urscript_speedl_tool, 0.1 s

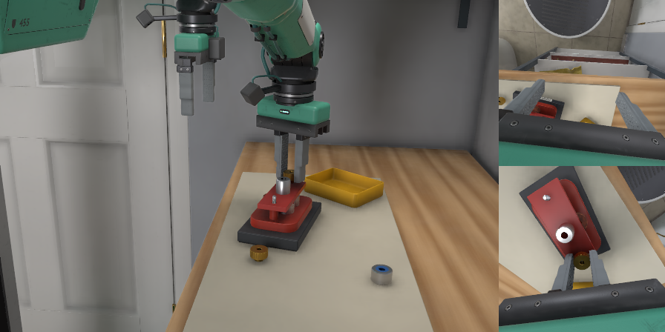R 71 295 862, 0 100 0, -80 0 60, 24. L -89 201 974, 0 100 0, 23 0 97, 110. Camera 382, 0 31 95, 100 -1 0

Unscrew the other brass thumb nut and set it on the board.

speedl(in_tool([0.000, 0.000, 0.000, 0.00, 0.00, 0.00]), a=5) # right
rq_move(167) # right
speedl(in_tool([0.000, 0.000, 0.000, 0.00, 0.00, 0.00]), a=5) # left
rq_move(0) # left
